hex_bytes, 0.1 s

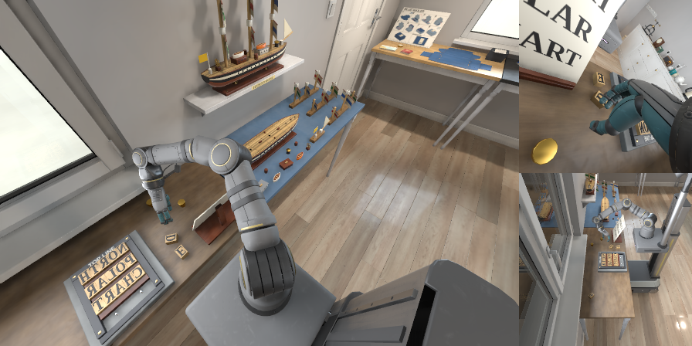R -322 628 343, 0 100 0, 23 0 -97, 35, tips 13 16 104, 20 62 105, 5 63 105. Base. Head -48 50. Camera 697, 0 76 65, 100 0 0

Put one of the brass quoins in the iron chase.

82D73D82A7F67FB86C8BD800800800800800800800800800800800800800800
